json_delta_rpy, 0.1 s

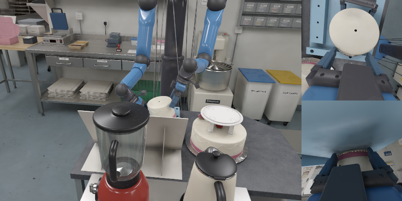R 460 -206 31, 14 73 -67, -98 18 0, 94. L 480 -90 136, -7 -32 -94, -98 18 1, 93. Base. Camera 1598 -309 696, -89 8 -44, 7 100 3

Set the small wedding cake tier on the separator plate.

{"right": {"position": {"x": -0.4, "y": -3.1, "z": -1.4}, "rotation": {"roll": -0.7, "pitch": 0.2, "yaw": 0.1}}, "left": {"position": {"x": 2.5, "y": 14.3, "z": 1.6}, "grip": 0.98}, "base": {"forward": 0.1, "left": 0.2, "turn_left": 0.0}}
